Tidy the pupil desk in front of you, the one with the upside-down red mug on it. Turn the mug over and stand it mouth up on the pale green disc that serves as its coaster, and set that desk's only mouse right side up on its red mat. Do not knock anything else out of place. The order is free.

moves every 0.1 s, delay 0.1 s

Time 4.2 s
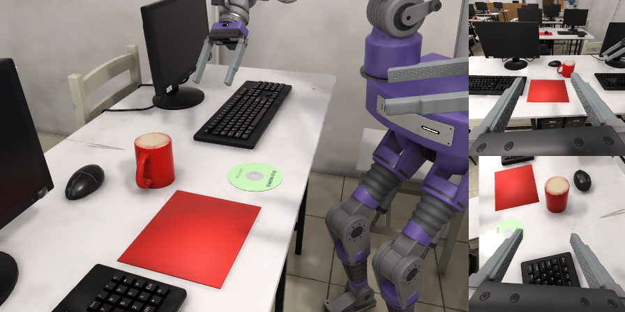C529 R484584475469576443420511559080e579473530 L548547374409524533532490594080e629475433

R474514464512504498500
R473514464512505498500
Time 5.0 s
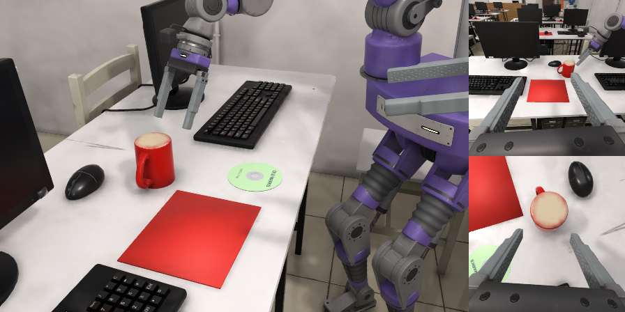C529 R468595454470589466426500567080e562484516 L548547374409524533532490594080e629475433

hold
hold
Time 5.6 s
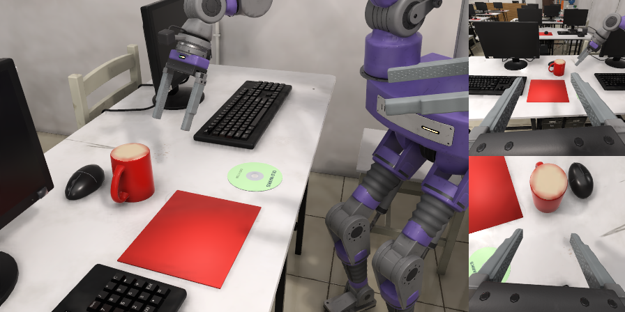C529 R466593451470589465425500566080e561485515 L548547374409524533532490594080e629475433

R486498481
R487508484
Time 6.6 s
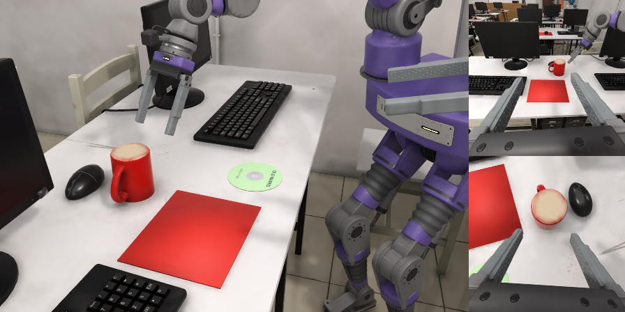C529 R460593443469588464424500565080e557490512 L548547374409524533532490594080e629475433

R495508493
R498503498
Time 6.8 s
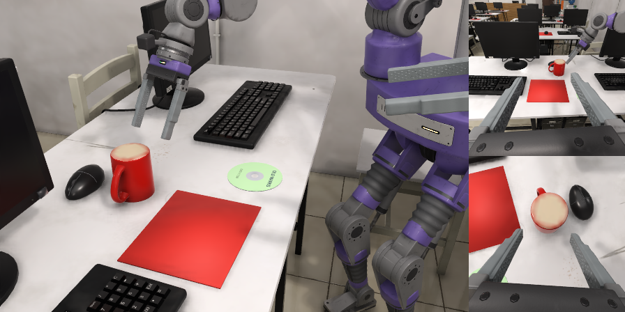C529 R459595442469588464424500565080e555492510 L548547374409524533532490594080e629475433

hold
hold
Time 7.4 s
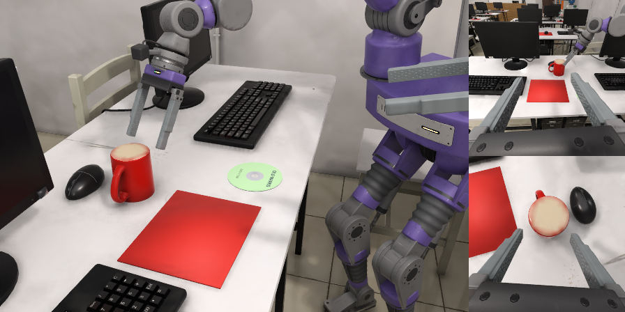C529 R454602437469588464424500565080e551497507 L548547374409524533532490594080e629475433

R486524484
R488520486
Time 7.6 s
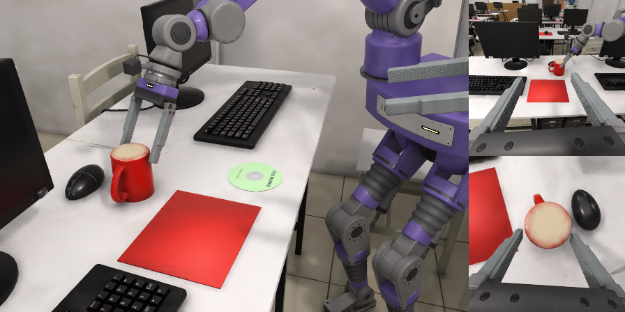C529 R452606434469588464424500565080e548503504 L548547374409524533532490594080e629475433

R492514490
R495509494500500500460
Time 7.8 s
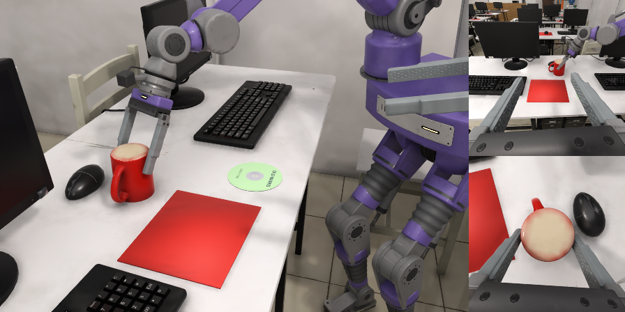C529 R450610432469588464424500565080e546507503 L548547374409524533532490594080e629475433

R498504497500500500460
R499502499500500500460
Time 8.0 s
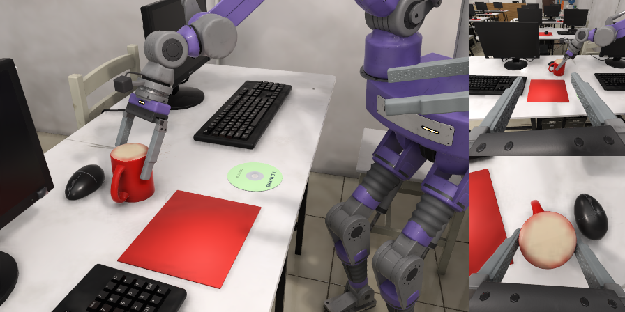C529 R449610431469588464424500565076e545508502 L548547374409524533532490594080e629475433

R500501499500500500460
R500501500500500500490
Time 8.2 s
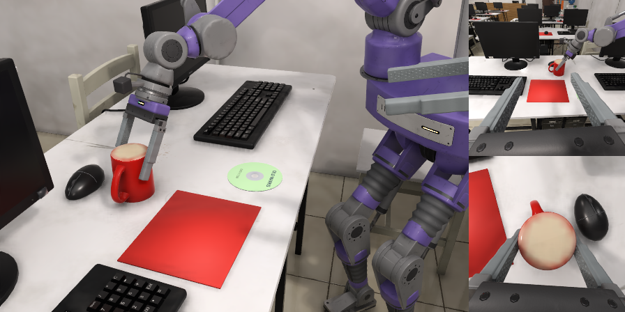C529 R449610431470588464424500565076e545508502 L548547374409524533532490594080e629475433

R500501500500500500490
R500501500500500500490
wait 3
R500496500 L498502502503501499500
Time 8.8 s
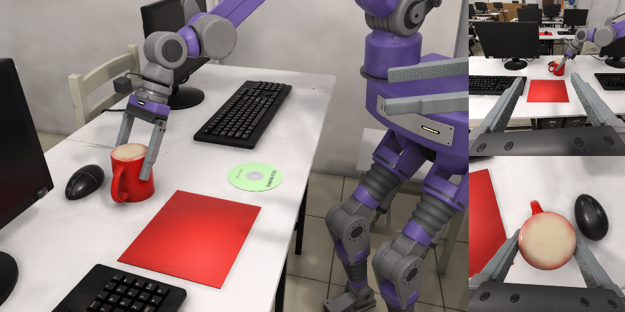C529 R449610431469588464424500565076e545508502 L548547374409524533532490594080e629475433

R500490500 L496504505507502498500
R502481499496500498500 L493508510510503498500
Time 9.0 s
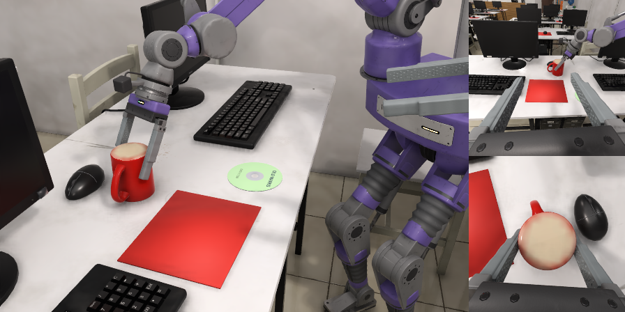C529 R449609431470588464424500565076e545507502 L547548375410524536533484593080e629476432

R505475499492500496500 L490512515512503498500
R508472500487500495500 L487515519513503498500
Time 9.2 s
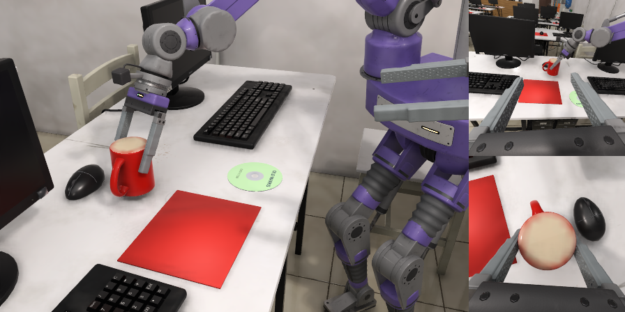C529 R450604431472587459424506565076e546504504 L545550378411521540535476591080e627477429

R511472500484499493500 L485516520513503498460
R513473501483499492500 L484516521513504497460
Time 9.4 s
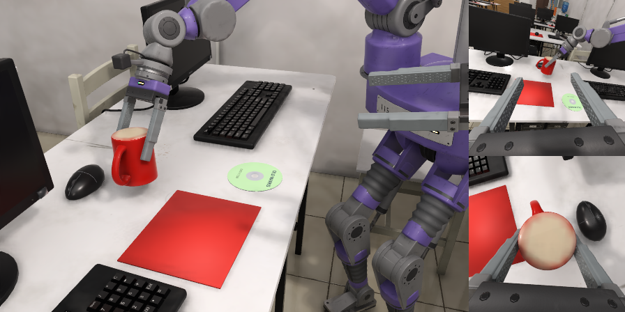C529 R453596431478582447424520562076e548501507 L541555384412518545537464586071e625479427

R515474500483500492500 L484517521513504497460
R517475501482500492500 L484517521512503497469
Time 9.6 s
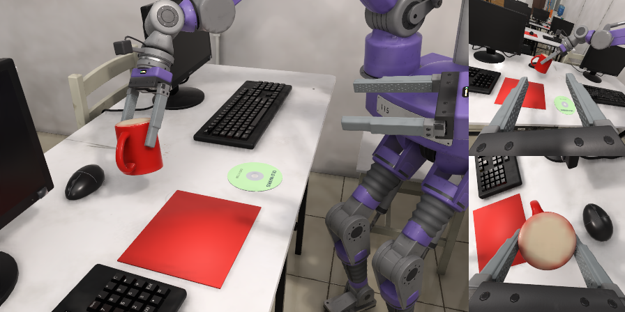C529 R456592431481577439426529560076e549498510 L538557387414516548538457582049e622482424

R519476502482500492500 L483516521512503497500
R520478503483500492500 L483515521512504498500
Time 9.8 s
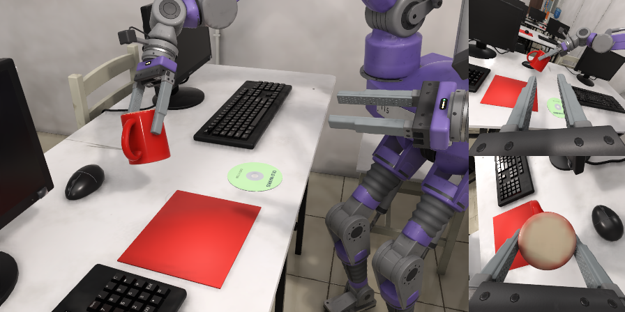C529 R460587431486569429428542555076e550495513 L535561392415513551539449577033e618484422

R521480504483499492500 L483515520513504498500
R523481504483499492500 L483515520513503497500
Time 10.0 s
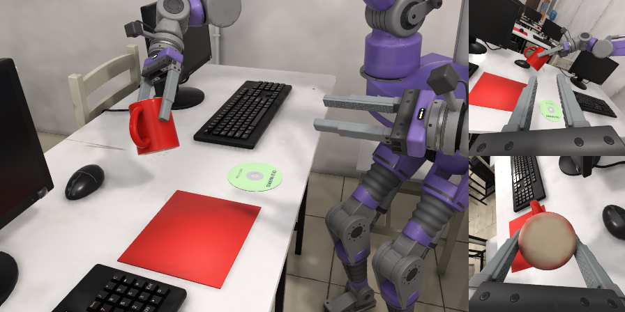C529 R464583432490561421430552549076e551493515 L531564396417509555540442571033e615487419

R524482504483500492500 L483515521512503497500
R524483504482500491500 L483514522512503497500
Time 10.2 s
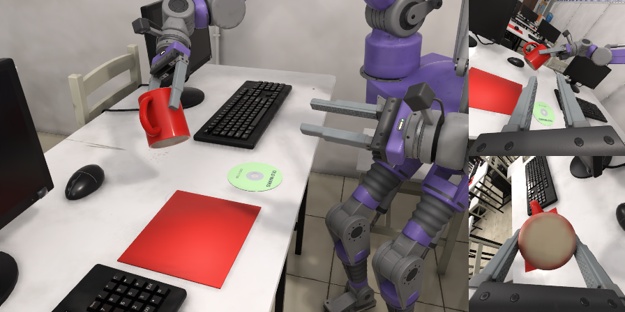C529 R469579433493551414434562542076e552491517 L527567401418506557540434564033e611491418

R524484505482499492500 L482513521513503498500
R524486506483499492500 L482513521513504498500
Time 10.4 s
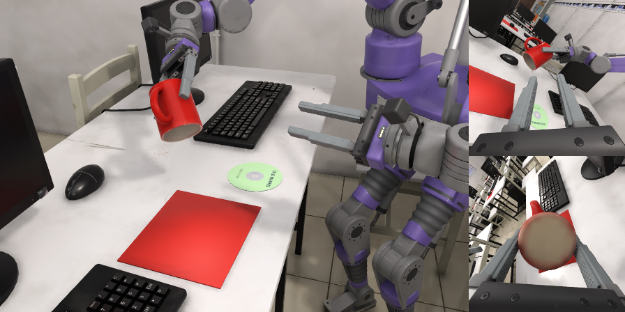C529 R474575434496539408438571533076e552491518 L523570405420501560540428556033e607494416

R525487506483499492500 L482512521512504497500
R526487506483499492500 L482511521512503497500
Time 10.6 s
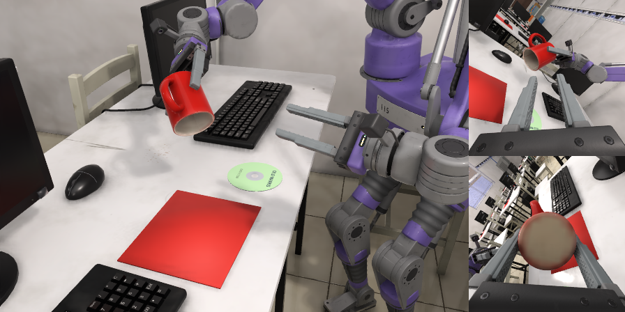C529 R480573435498528404442578523076e552491519 L519573410422497562541422548033e603498415

R526488506483500492500 L481510522513503497500
R525489506483500492500 L480508522513504498500
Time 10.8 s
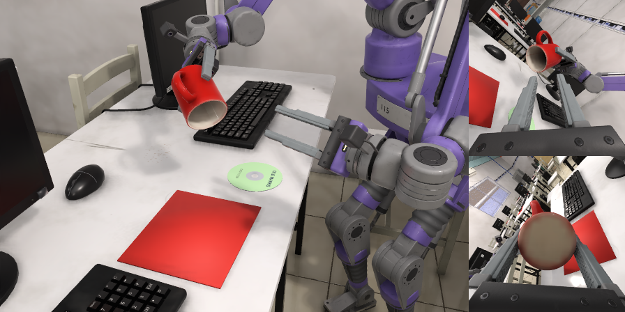C529 R485570436500515401447584513076e551491519 L515575415423493563540417539033e598502415

R524490506483499492500 L481506520512503498500
R520491506483499492500 L484503517512503497500
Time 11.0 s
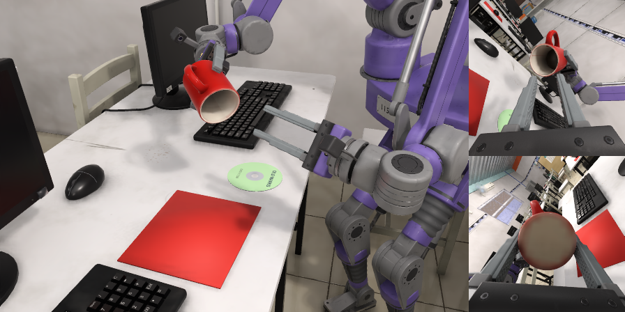C529 R491568438500503400452588502076e550493519 L511576419424488564540413530033e594506416

R516492505483499492500 L487501514511503497500
R512494503486499493500 L490499509507502499500
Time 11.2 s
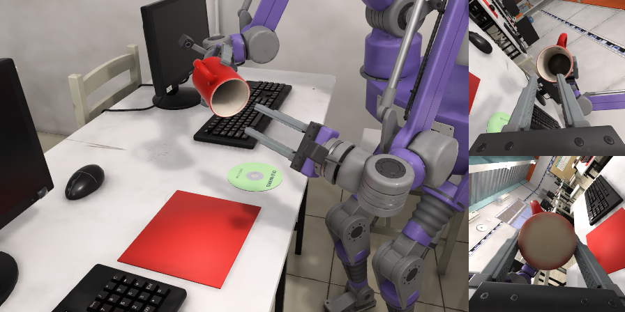C529 R494566439501490401458590490076e547496518 L508577422426484565538410522033e592508416

R507496502490500495500 L494499505504501500500
R503498501494500498500 L498499503
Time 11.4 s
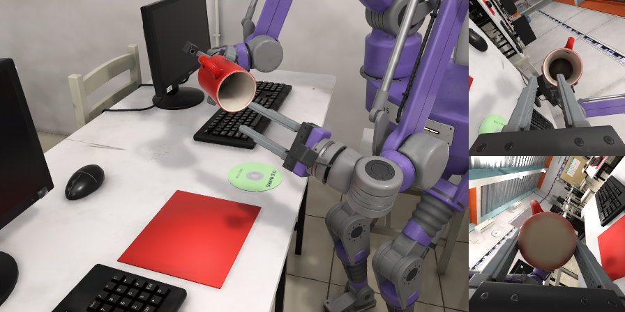C529 R496565440500481402462591482076e545499517 L506576424426482565538409518033e591509417

hold
L500500500
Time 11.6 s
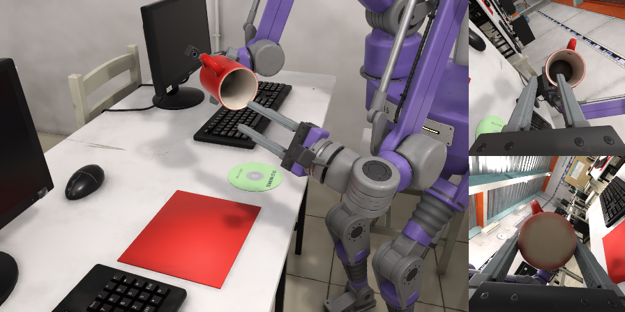C529 R496565440500480402462591481076e544500517 L506576424426482565538409518033e591510417

R500499500
L499500500
L495499505
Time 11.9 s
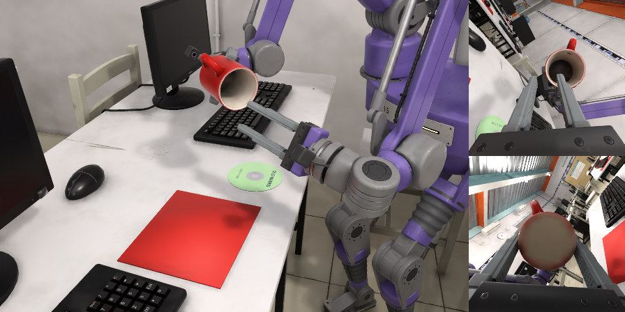C529 R496565440500480402462591482076e545499517 L506576424426482565538409518033e591510417

L490497510
L484496514
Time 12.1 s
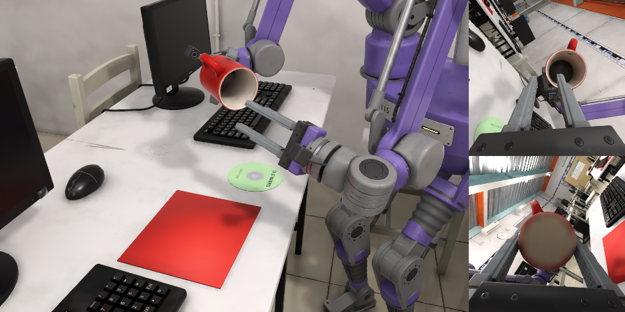C529 R496565440500480402462591482076e545499517 L503576426426482565538409518033e590509418

L482495516
L483496515
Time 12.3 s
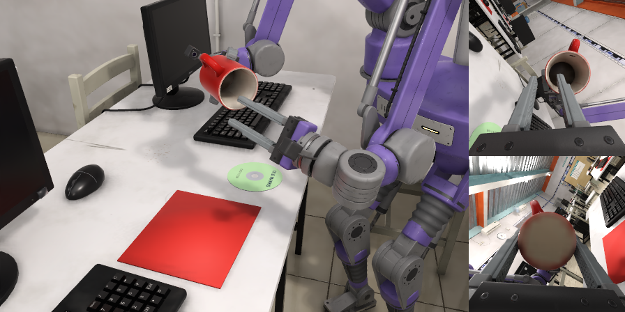C529 R496565440500480402462591482076e545499517 L499575430426482565538409518033e589509421

L486496513
L490497509
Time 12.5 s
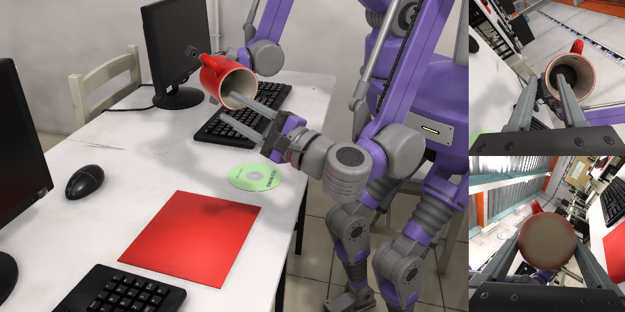C529 R496565440500480402462591482076e545499517 L497574432426482565538409518033e587508422

L494498506500500500468
L497500503
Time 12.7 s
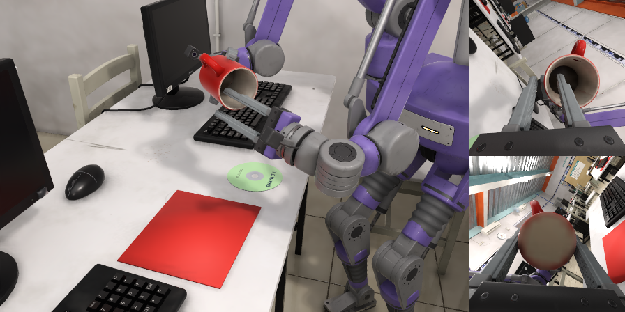C529 R496565440500480402462591482076e545499517 L495574433426482565538409518033e587508423

L498500501
hold
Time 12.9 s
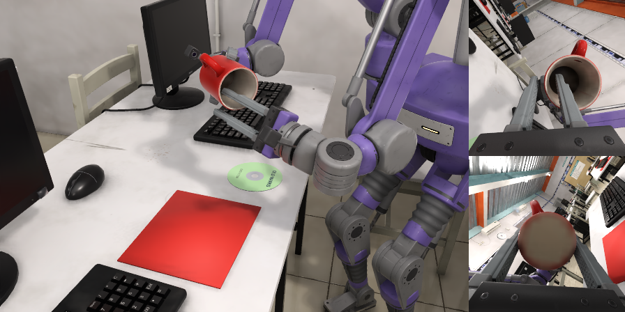C529 R496565440500480402462591482076e545499517 L495574434426482565538409518015e587508424

hold
hold
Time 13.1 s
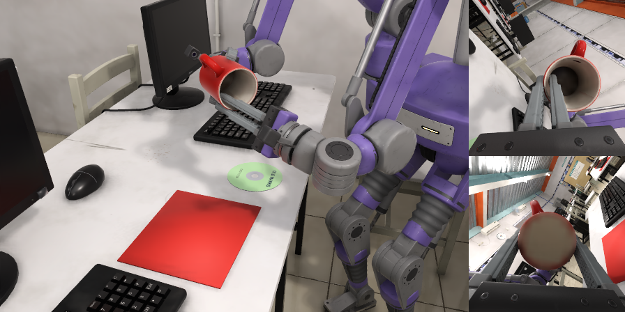C529 R496565440500480402462591482076e544499517 L495573434427481565539410518008e587508424

hold
L500501500499499499500
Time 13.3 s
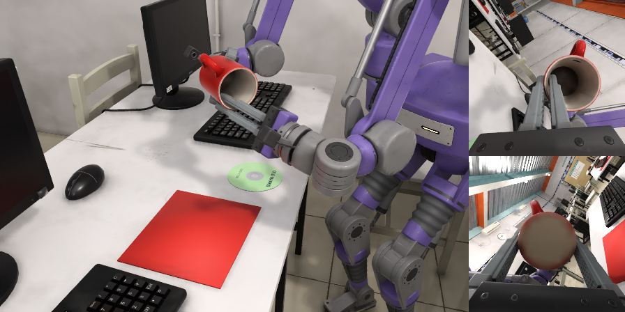C529 R496565440500480402462591482076e544500517 L495573434427481565539410518008e587509423

hold
hold
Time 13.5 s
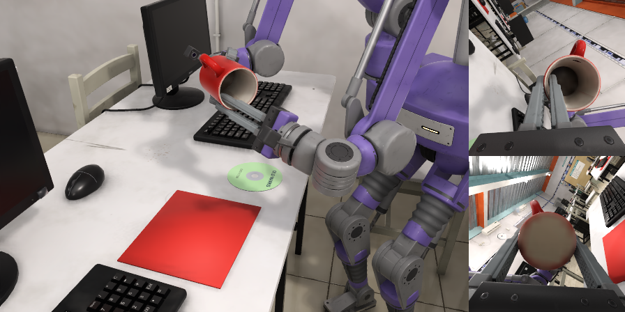C529 R496565440500480402463591481076e544500517 L495573434427481565539410518008e587509423

hold
R500499500500500500510
hold
R501499500
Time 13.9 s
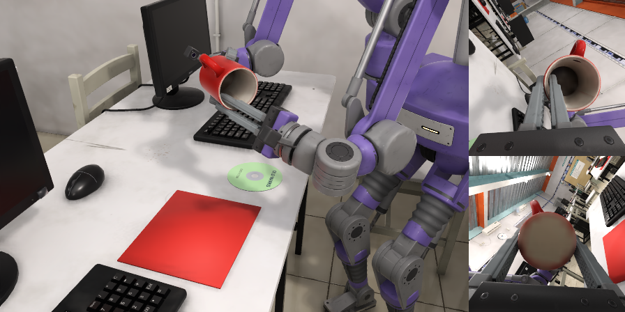C529 R496565440500480402463591482080e544500517 L495574434426482565538410518008e587508424

hold
R501500503 L500500499
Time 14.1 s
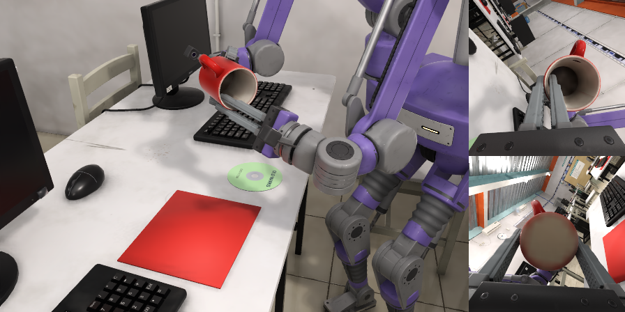C529 R496565440500480402463591482080e545499517 L495574434426482565538410519008e587508424

R500501508 L501500497
R500503518 L502500493
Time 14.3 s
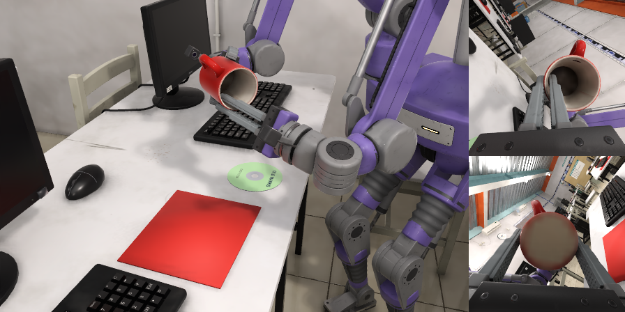C529 R496566441500480402463591481080e544500517 L495574434427482565538410519008e587508424

R500505528 L504499489
R499507534502500502500 L506500488498499498500
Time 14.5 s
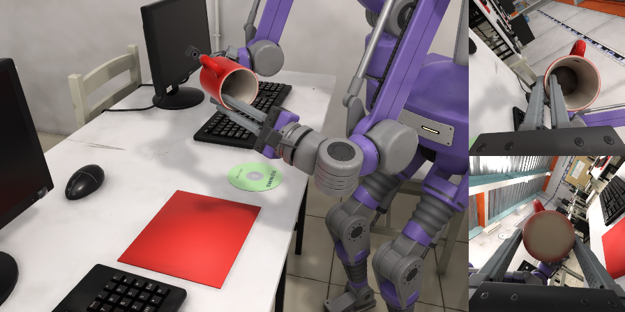C529 R496567448501480402462591481080e543500519 L496574431426483565538409519008e587508423

R498508535506500504500 L507501490493499496500
R497508531511500506500 L508500497488501495500
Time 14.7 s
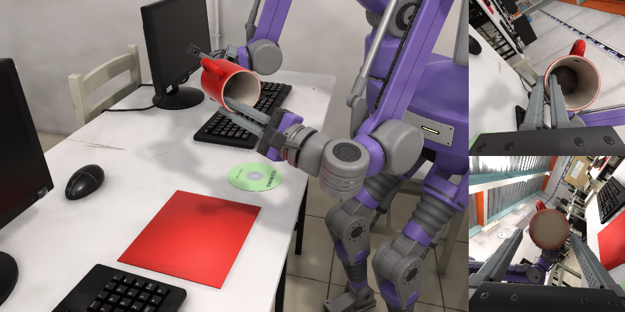C529 R496568454501484401460590485080e542499523 L497574430426488566535409523008e590506422

R494508527514499508500 L509500503485501494500
R491508522515498509500 L509502508484501493500
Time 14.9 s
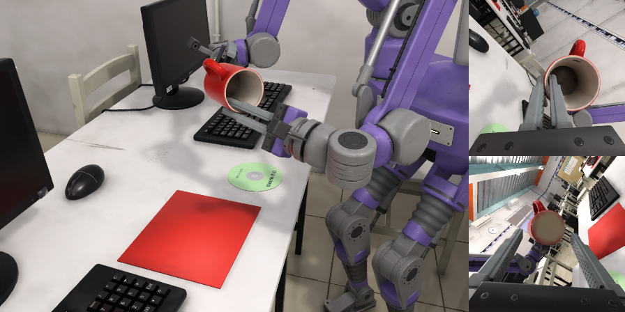C529 R494570460502494400455589494080e545496527 L499574430426499567531411534008e593500424

R488508517515499509500 L509504512484500492500
R485509513516499509500 L509505514484500492500
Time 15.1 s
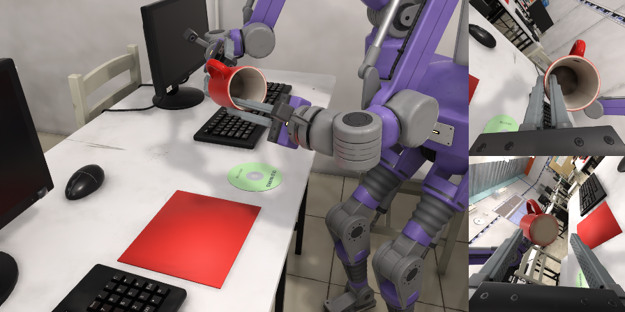C529 R491572464503508400448585505080e547493529 L501576433427516566525415547008e597494428

R484510511516499509500 L510507513483501493500
R483511508516499509500 L510510512483501493500
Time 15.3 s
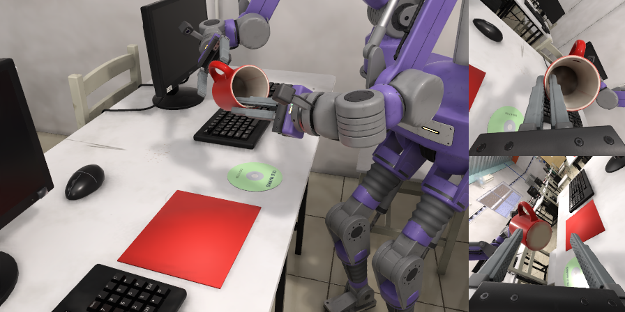C529 R488575467503520402442580515080e549490531 L504578436428528564521421558008e601489432

R482512506515499509500 L508512511484501492500
R482512504515499509500 L507515509484501492500
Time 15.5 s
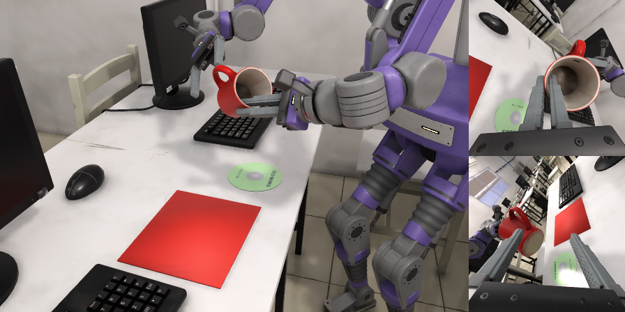C529 R484577468502531405437574523080e551489531 L505581438431541560516428568008e604485435

R482513502516499509500 L507516507483501493500
R482513500516499509500 L507517505483501493500
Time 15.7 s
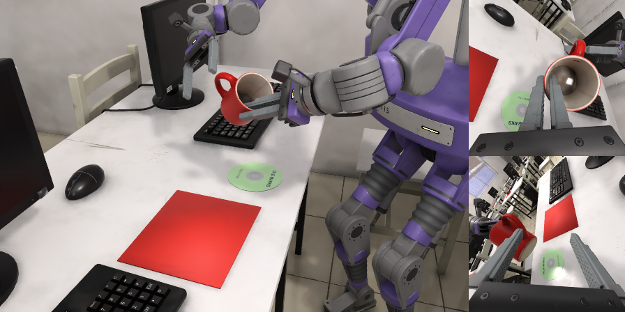C529 R481579468501540408433568529080e552488530 L506584439433549556514435575008e606483439

R482513499515499509500 L506518505484500492500
R483514498515499509500 L505518503484500492500
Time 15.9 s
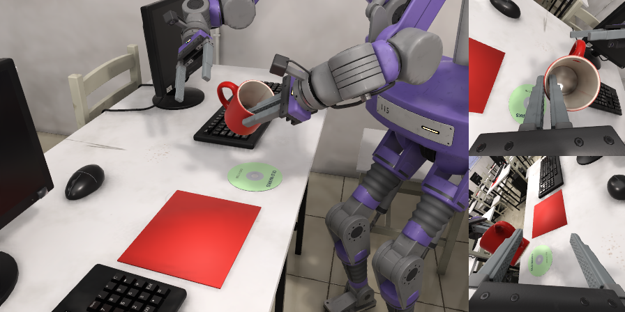C529 R476583468499552415427558537080e553487529 L508589440437562547510447584008e608481441

R483515497516500509500 L504518502483501492500
R483514496516500509500 L504519500483501492500
